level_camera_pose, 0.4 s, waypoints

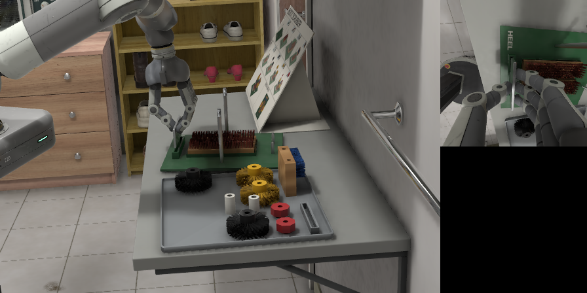R -145 599 1807, 11 99 -1, 99 -11 -9, 0, tips 0 -13 175, 30 10 178, 0 10 178, -30 10 178. Camera 690, -2 35 94, 100 5 0
R464650702511599499599489491000t500500500i500500500m500500500r500500500

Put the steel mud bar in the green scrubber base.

R464651702511599495599489492001t500526486i500486493m500486494r500486493
